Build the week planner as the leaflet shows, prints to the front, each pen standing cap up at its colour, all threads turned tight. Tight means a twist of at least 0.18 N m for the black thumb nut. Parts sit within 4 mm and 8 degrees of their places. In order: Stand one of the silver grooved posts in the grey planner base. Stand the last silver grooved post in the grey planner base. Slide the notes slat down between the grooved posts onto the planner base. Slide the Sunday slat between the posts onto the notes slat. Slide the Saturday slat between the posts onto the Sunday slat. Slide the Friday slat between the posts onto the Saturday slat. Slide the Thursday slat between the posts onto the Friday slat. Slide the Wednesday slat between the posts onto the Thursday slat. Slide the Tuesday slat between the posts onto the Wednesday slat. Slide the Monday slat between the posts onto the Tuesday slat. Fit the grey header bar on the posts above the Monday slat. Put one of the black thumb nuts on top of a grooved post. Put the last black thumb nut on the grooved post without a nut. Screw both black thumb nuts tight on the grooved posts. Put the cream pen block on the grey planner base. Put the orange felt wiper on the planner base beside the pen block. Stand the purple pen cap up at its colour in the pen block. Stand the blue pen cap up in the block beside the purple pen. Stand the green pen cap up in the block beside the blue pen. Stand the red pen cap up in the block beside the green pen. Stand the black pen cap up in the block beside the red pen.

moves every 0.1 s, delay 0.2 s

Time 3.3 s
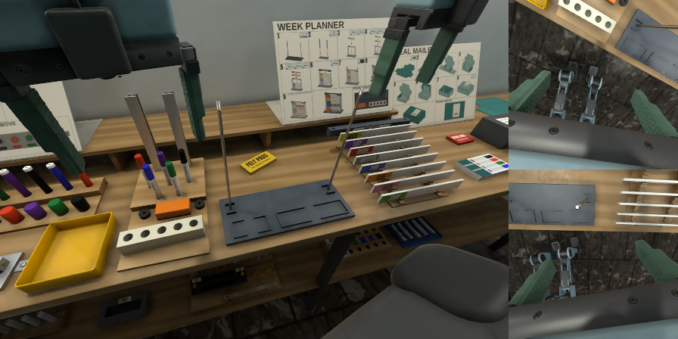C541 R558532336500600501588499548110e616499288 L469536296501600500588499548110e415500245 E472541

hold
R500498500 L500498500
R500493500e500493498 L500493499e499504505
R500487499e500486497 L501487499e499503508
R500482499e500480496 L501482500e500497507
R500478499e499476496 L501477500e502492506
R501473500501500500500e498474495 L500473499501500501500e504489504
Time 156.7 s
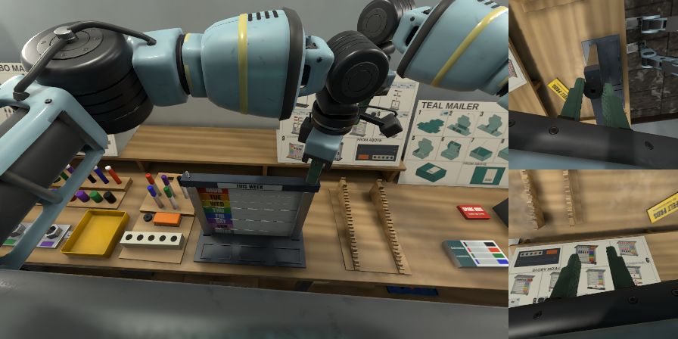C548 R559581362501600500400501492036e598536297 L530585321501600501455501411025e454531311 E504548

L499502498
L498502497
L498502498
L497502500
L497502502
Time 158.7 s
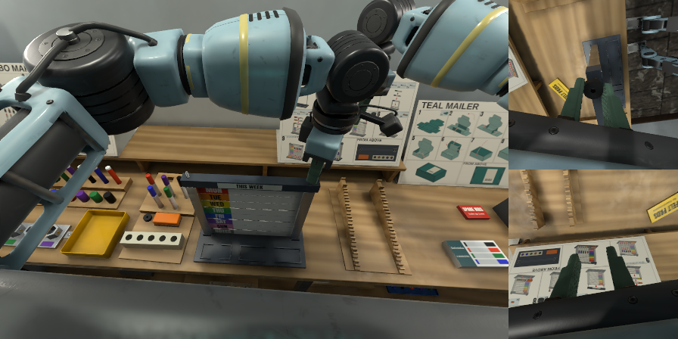C548 R559581362501600500400501492036e598536297 L530585321501600501455501411025e454531311 E504548

L501502497
L500500500
L500501500
L500502500
L500502500
L500503500
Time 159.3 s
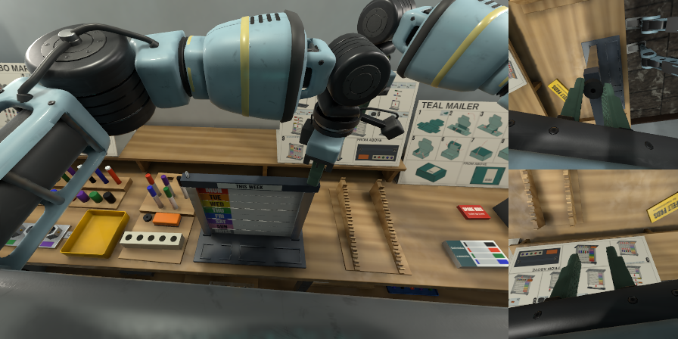C548 R559581362501600500400501492036e598536297 L530586320501600501455501411025e454531311 E504548

L500503500
L500502500
L500502500
L500503500
L500503500
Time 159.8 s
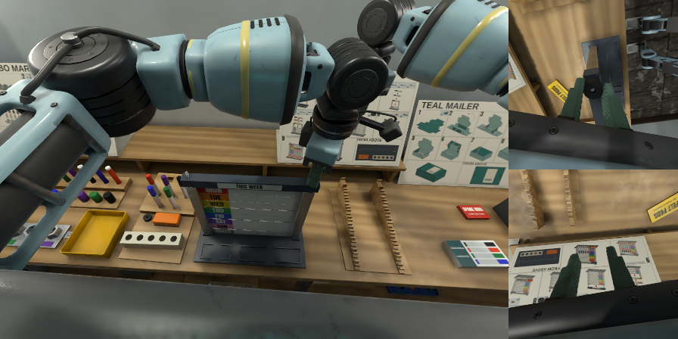C548 R559581362501600500400501492036e598536297 L530587320501600501455501411025e454532311 E504548

L500502500
L500502500
L500502500
L500503500
hold
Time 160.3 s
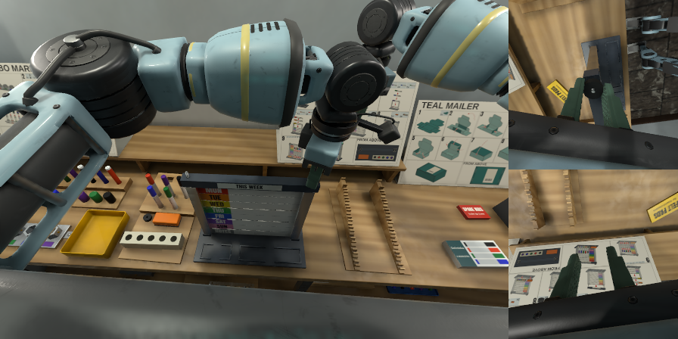C548 R559581362501600500400501492036e598536297 L530588320501600501455501411025e454533311 E504548

L500504500
L500503500
hold
L500502500499500501500
hold
R500500500 L500500500500500500500
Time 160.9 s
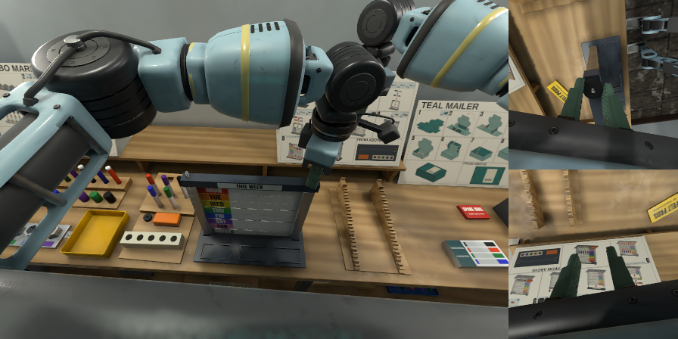C548 R559581362501600500400501492036e598536297 L530588320500600500455500411025e454533311 E504548

hold
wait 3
L499496500
L498493500500500499500
R500500500 L498489501
L497485501
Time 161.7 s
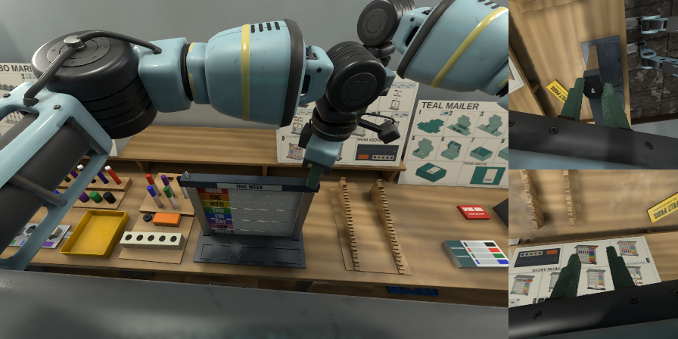C548 R559581362500600500400500492036e598536296 L530588320501600500455500411025e453533311 E504548

L497482501
L496491501
L499496501
hold
hold
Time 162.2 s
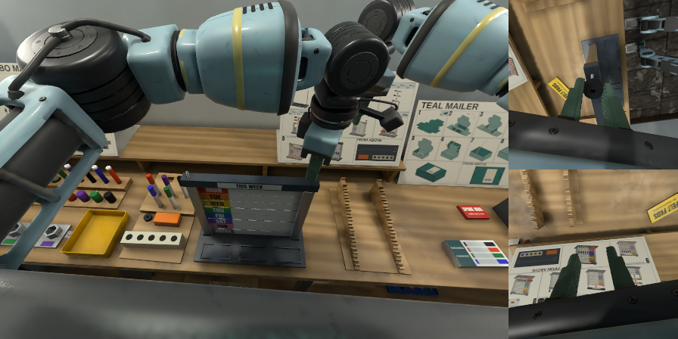C548 R559581362501600500400501492036e598536297 L529582321501600500455501411025e452530311 E504548

hold
hold
hold
L500501500
L499503500
L499505501
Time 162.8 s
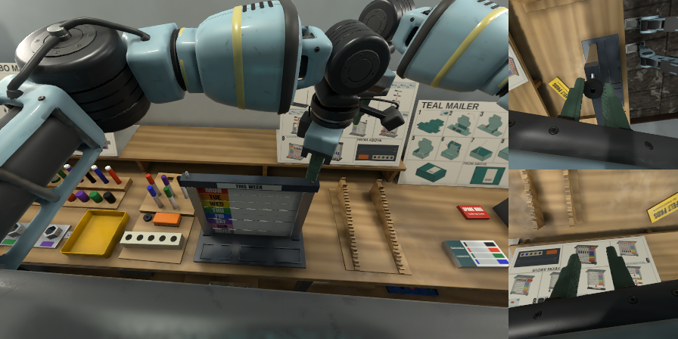C548 R559581362501600500400501492036e598536297 L529582321501600500455501411025e452530311 E504548

L499505501
L500505500
L500506500
L500506500
L500505500
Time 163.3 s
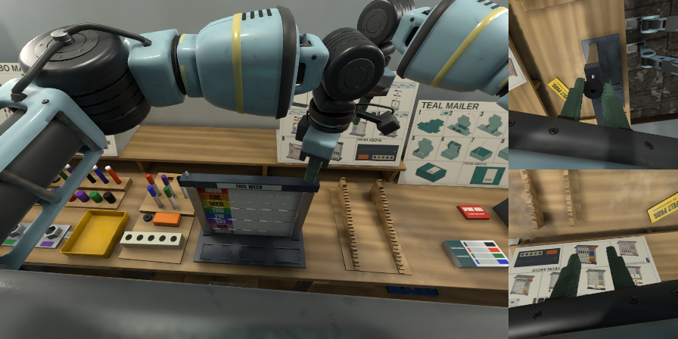C548 R559581362501600500400501492036e598536297 L528585321501600500455501411025e452532311 E504548

L500508500499500500500
L500500500500500500500
hold
hold
hold
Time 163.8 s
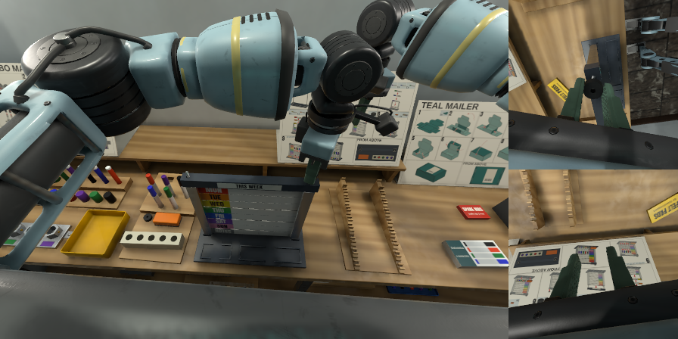C548 R559581362501600500400501492036e598536297 L528585321502600500455501411025e452532311 E504548

hold
hold
L500500500499500500500
L500501500
L500502500
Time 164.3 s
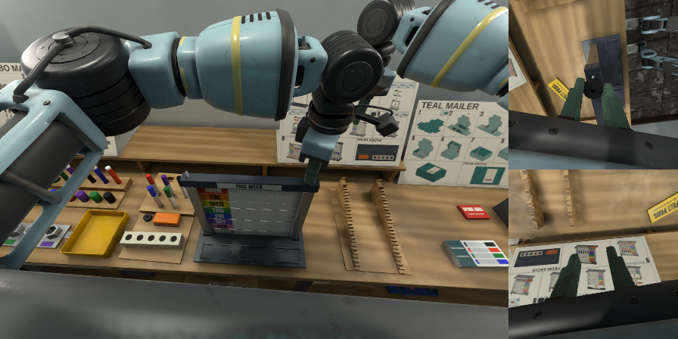C548 R559581362501600500400501492036e598536297 L528585321502600500455501411025e452532311 E504548

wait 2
L500503500
hold
L501502500
L500502499
hold
L499502500
hold
L499502501
hold
L500502502
L501502502
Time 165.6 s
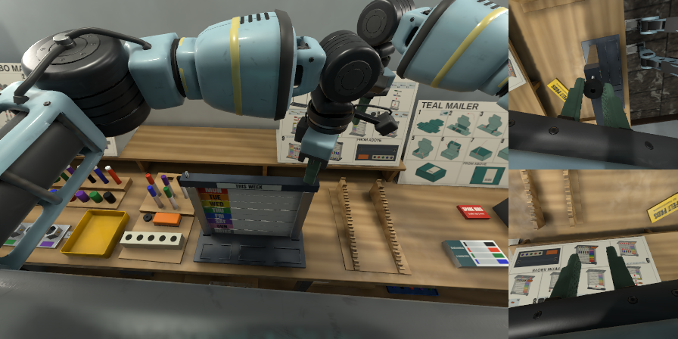C548 R559581362501600500400501492036e598536297 L528585321502600500455501411025e451532311 E504548

L501502501
L501502500
L502502499
L502502498
L501502498
L500502498
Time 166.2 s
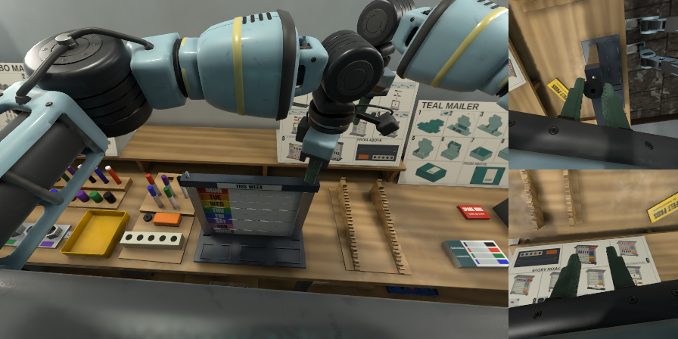C548 R559581362501600500400501492036e598536297 L529585321501600500455501411025e452532311 E504548

L499502498
L498502498
L497502499
L497502501
L497502502
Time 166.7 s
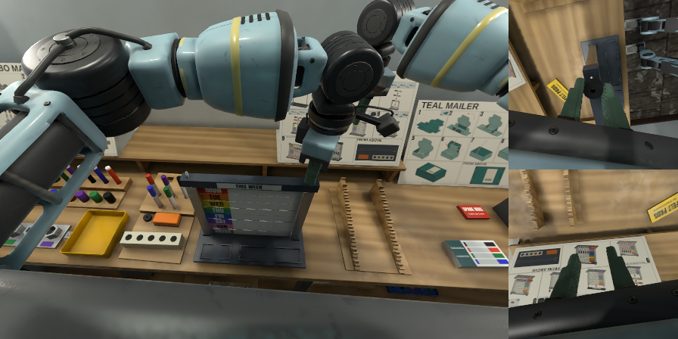C548 R559581362501600500400501492036e598536297 L528585320502600500455501411025e451532311 E504548

hold
L498502503
L499502504
L500502503
L501502502
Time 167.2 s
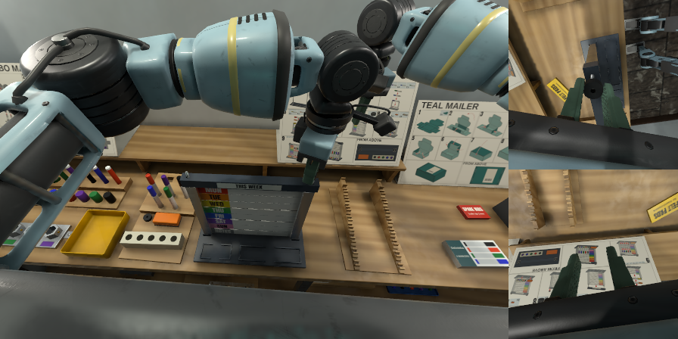C548 R559581362501600500400501492036e598536297 L528585321502600500455500411025e451533312 E504548

L502502502
L503503502
hold
L503502500
hold
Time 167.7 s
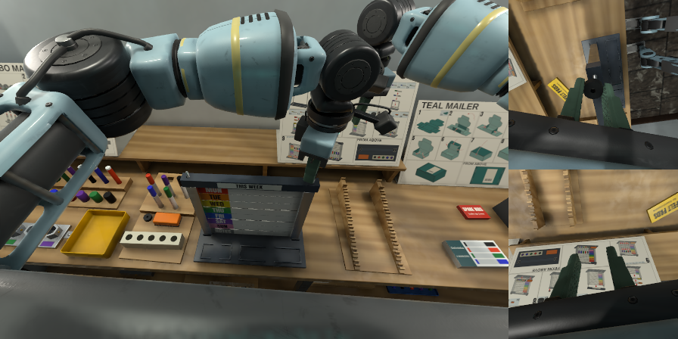C548 R559581362501600500400501492036e598536297 L528585322501600500455500411025e452533311 E504548

L503502500
L502502499
L502502499
L501502498
L501502497
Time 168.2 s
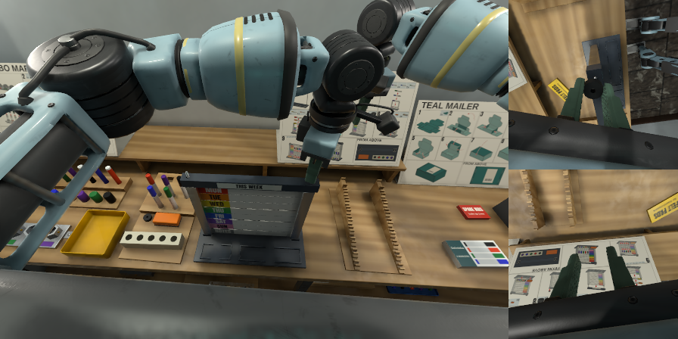C548 R559581362501600500400501492036e598536297 L529585321501600500455501411025e453533311 E504548

hold
L500502497
L499502498
hold
L498502499
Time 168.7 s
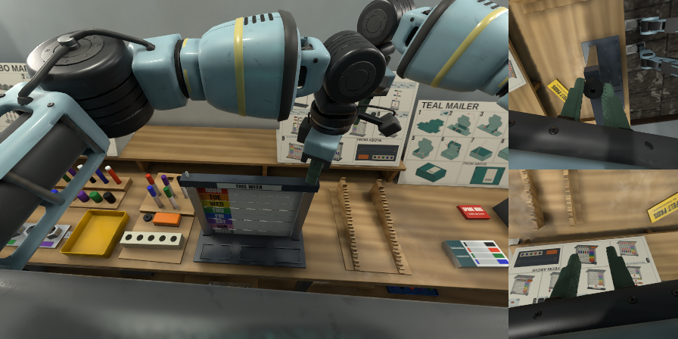C548 R559581362501600500400501492036e598536297 L529585320502600500455501411025e452533311 E504548

L497502499
L497502500
L497502500
hold
L498502501
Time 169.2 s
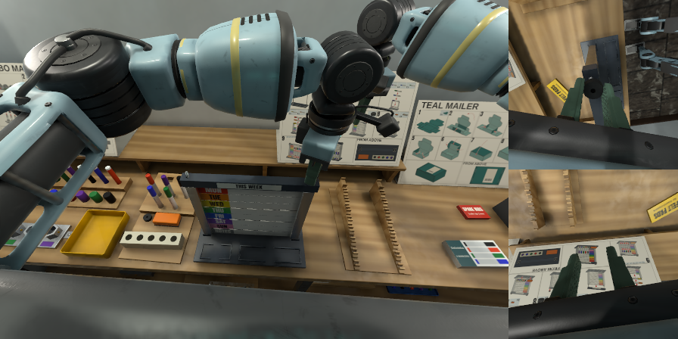C548 R559581362501600500400501492036e598536297 L528585320502600500455501411025e451533312 E504548

L498503501
L498502501
L497502502
hold
L498503503
L499502503
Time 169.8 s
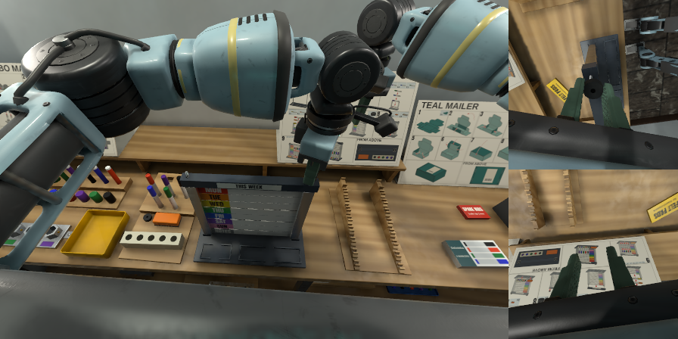C548 R559581362501600500400501492036e598536297 L528585320502600500455501411025e451533312 E504548

hold
L500502503
L500502503
L500503503
L501502503
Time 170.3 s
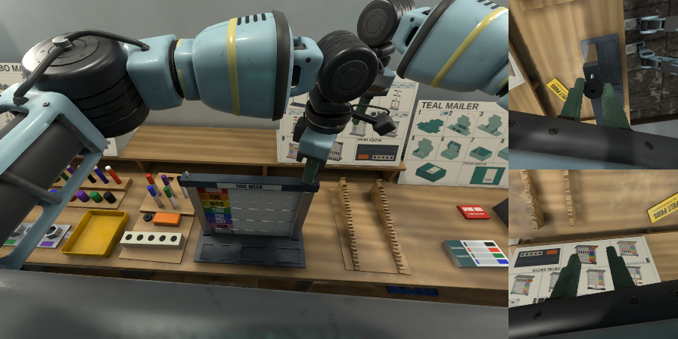C548 R559581362501600500400501492036e598536297 L528585321502600499455500411025e451533312 E504548

L501502502
L502503502
L502502502
L502502501
L503502501
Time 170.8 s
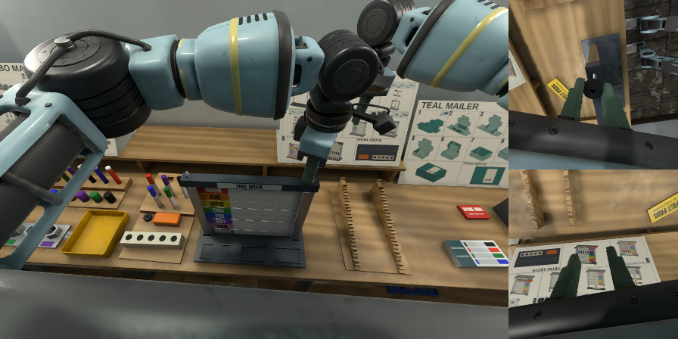C548 R559581362501600500400501492036e598536297 L528585322502600499455500411025e452533312 E504548

L503502500
hold
L501502499
L502502499
L502502498
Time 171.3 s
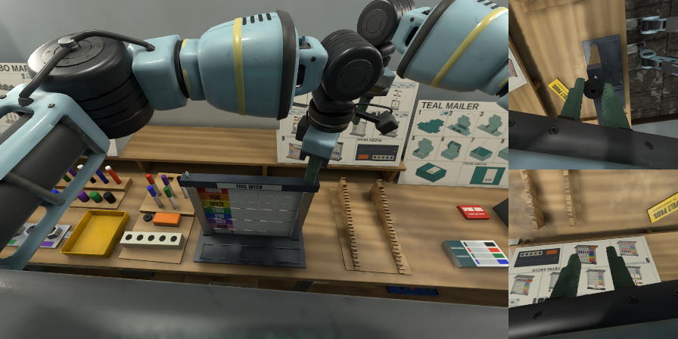C548 R559581362501600500400501492036e598536297 L529585322502600500455500411025e452533311 E504548

L501502498
L501502498
L501502498
L500502498
L500502498
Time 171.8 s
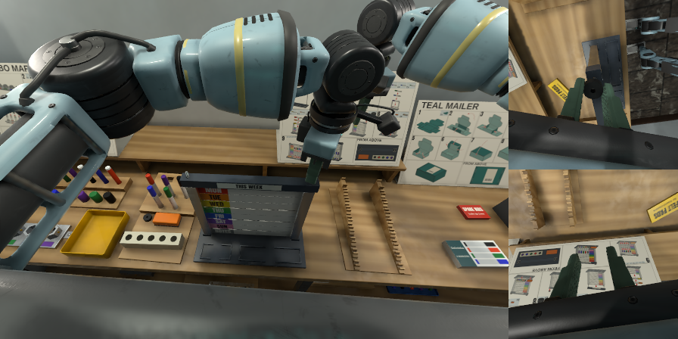C548 R559581362501600500400501492036e598536297 L529585321502600500455501411025e453533311 E504548

L499502498
hold
L499502499
L498502499
hold
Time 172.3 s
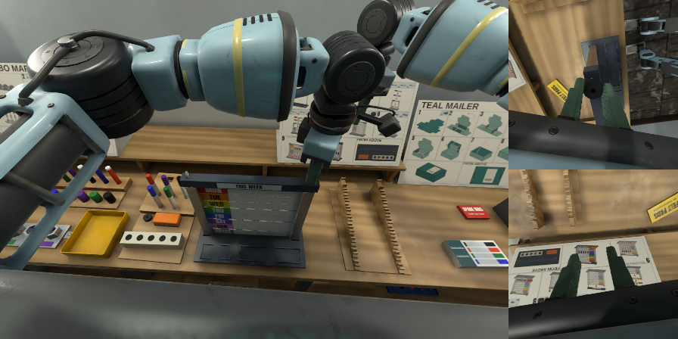C548 R559581362501600500400501492036e598536297 L529585320502600500455501411025e452533311 E504548

L498503499
L497502500
R500500500 L497502500
hold
L498503501
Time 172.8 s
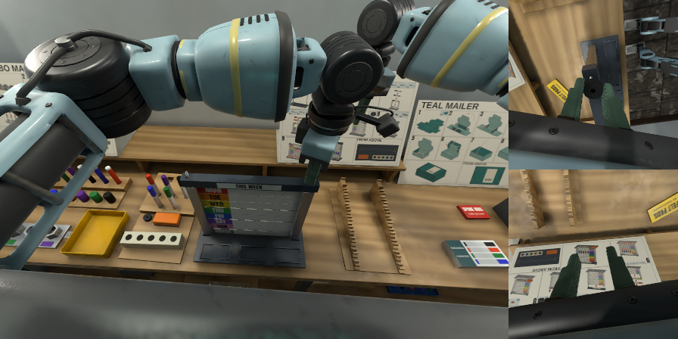C548 R559581362501600500400501492036e598536297 L528585320502600500455501411025e451533312 E504548

L498502502
L498502503
L498502504
hold
L500503503
L502502503
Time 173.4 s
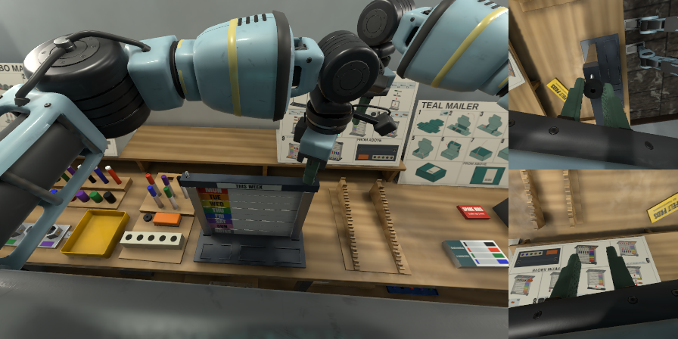C548 R559581362501600500400501492036e598536297 L528585321502600499455500411025e451533312 E504548

L503502501
L502503500
L502503500500501500500
L502502499500502500500
L501502499
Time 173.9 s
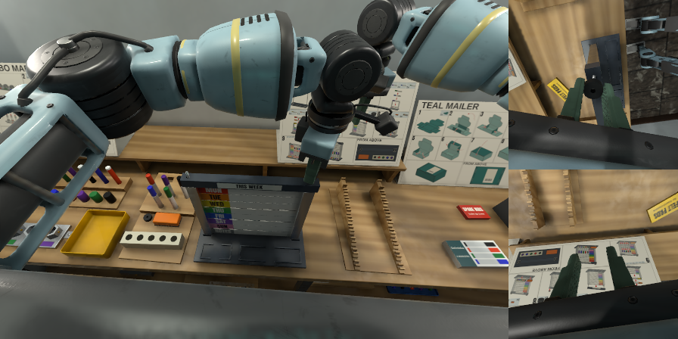C548 R559581362501600500400501492036e598536297 L528585321502600500454500411025e452533312 E504548

L501502499500498500500
L500502499500496500500
L500502499500498500500
L500502500500502500500
L500502499500504500500
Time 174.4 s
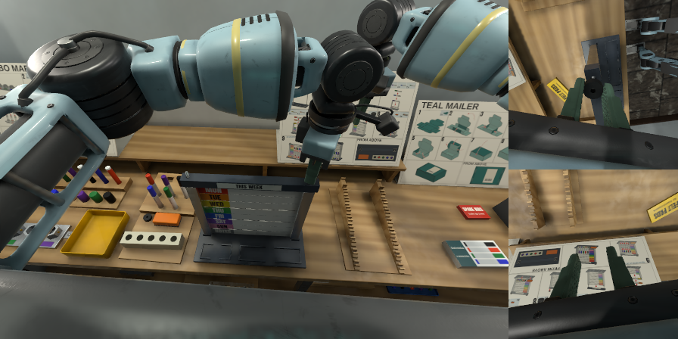C548 R559581362501600500400501492036e598536297 L529585321502600500456501410025e452533311 E504548

L499502500500502500500
L499502500500498500500
L498502500500496501500
hold
L499503501500501500500
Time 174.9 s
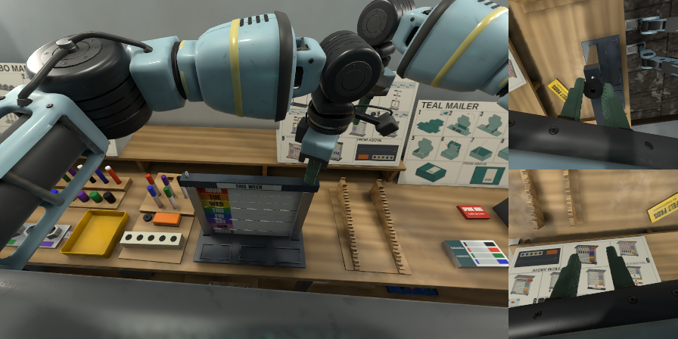C548 R559581362501600500400501492036e598536297 L528585321502600500456501410025e451533312 E504548

L499502501500504500500
L499502502
L499502502500499501500
L500503502500496501500
L501503501500497500500
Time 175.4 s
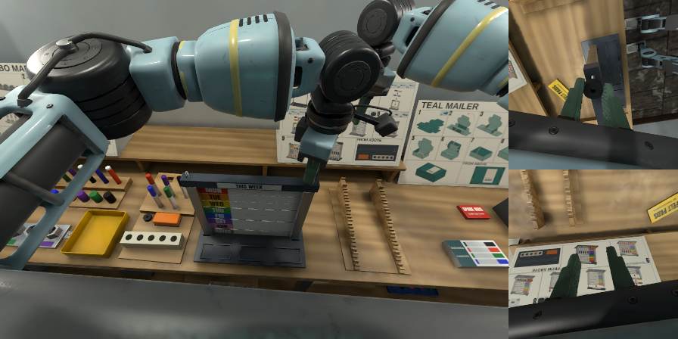C548 R559581362501600500400501492036e598536297 L528585321502600500454501411025e451534312 E504548

L501502502500500500500
L501502501500503500500
L502502500500503500500
L502502500500500500500
L501502499500497500500
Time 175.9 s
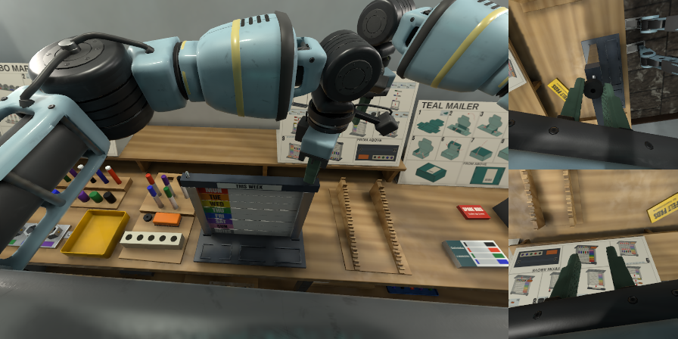C548 R559581362501600500400501492036e598536297 L528585321501600500453500412025e452534312 E504548

L501502498500497500500
L500503498
L499502498500503500500
L498502498500504500500
L498502499500501500500
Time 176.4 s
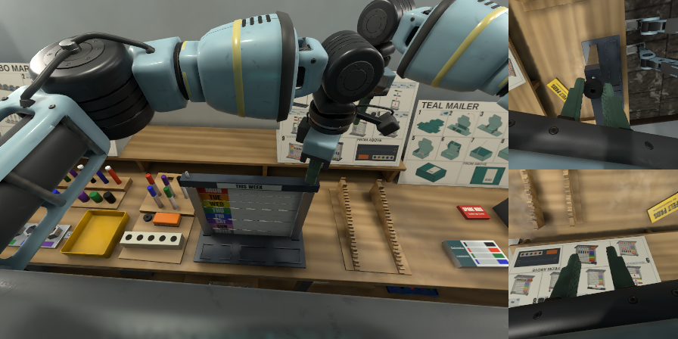C548 R559581362501600500400501492036e598536297 L529585321502600500454501411025e452534312 E504548

L498502500499497501500
L498502500499496501500
L498503501500499500500
L498502502500502500500
L499502503500503501500
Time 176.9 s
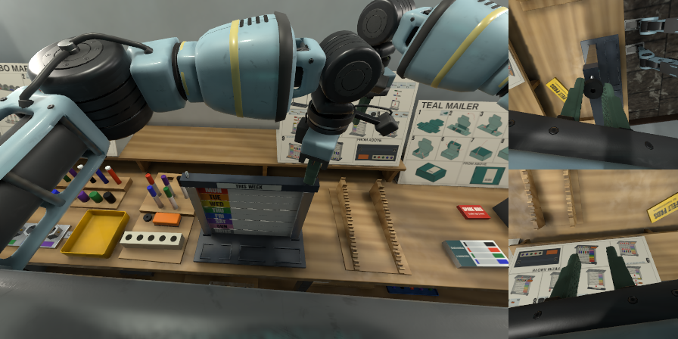C548 R559581362501600500400501492036e598536297 L528585321502600500456501410025e451534312 E504548

hold
L500503502500499500500
L502503502500496500500
L502502502
L502502502501501500500
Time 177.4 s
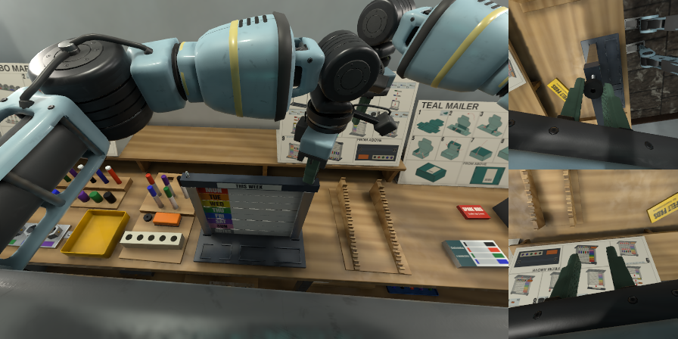C548 R559581362501600500400501492036e598536297 L528585321502600499456500410025e452534312 E504548

L503502501500504500500
L502502499500503500500
L501502498500499500500
L501502498500497500500
L500502497500497500500
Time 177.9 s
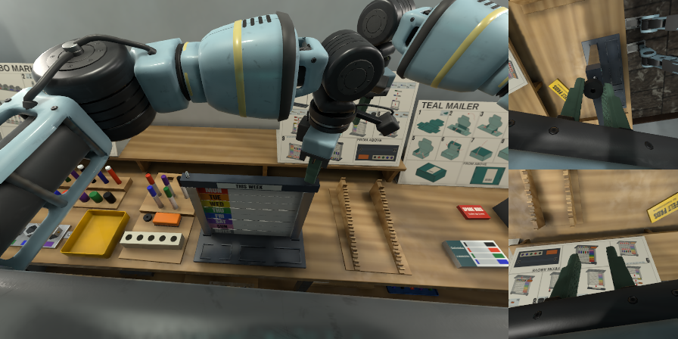C548 R559581362501600500400501492036e598536297 L529585321501600500454501411025e452534311 E504548

L499502497500500500500
L499502498500503500500
L499502499499503500500
L498503499499500500500
L497502499500497501500
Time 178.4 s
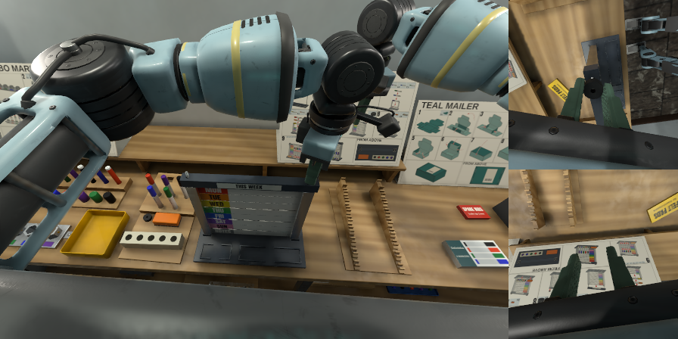C548 R559581362501600500400501492036e598536297 L529585320502600500453501412025e452534312 E504548

L497502500500497501500
L498503501
L498502501500502500500
L497502502500504500500
L498503503500502501500
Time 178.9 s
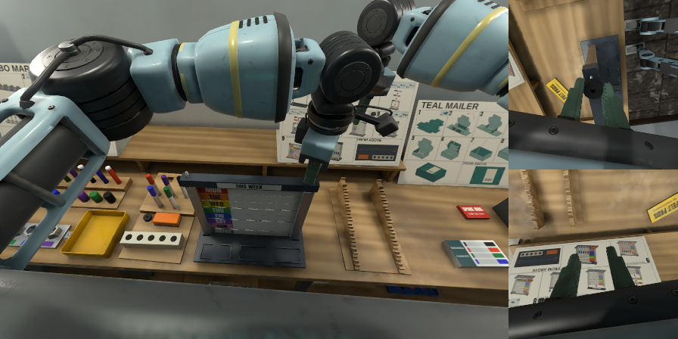C548 R559581362501600500400501492036e598536297 L528585320502600500455501411025e451534312 E504548

L499502503500498501500
L500502502500496500500
hold
L501503502500501500500
L501502503500503501500
